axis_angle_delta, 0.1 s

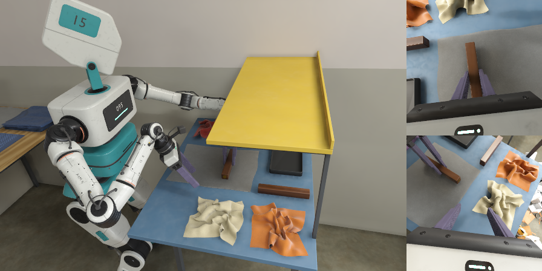R 459 -85 119, 43 20 -88, 42 -91 0, 80. L 550 147 28, -1 -43 -90, -100 0 0, 29. Base. Camera 793 -906 841, -27 81 -52, 96 27 -9

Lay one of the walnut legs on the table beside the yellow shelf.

right position: 0.0 0.0 0.0
left position: 0.0 0.0 -0.2; rotation: -0.02 -0.80 0.60 0.1; gripper: 0.0
base: 0.0 0.0 0.0
